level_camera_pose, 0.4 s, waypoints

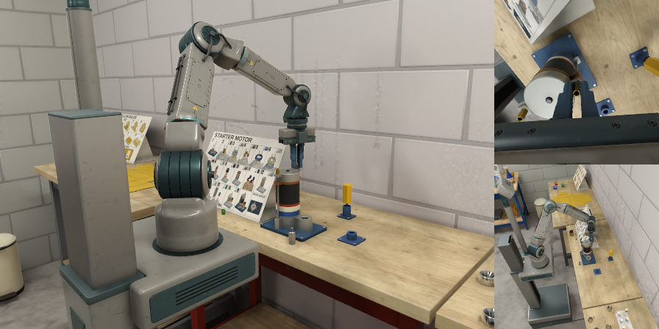R 155 294 1257, 0 100 0, 93 0 36, 10. Base. Camera 500, -1 22 97, 100 3 0
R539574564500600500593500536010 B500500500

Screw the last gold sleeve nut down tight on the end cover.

R539574564500600500594500535022
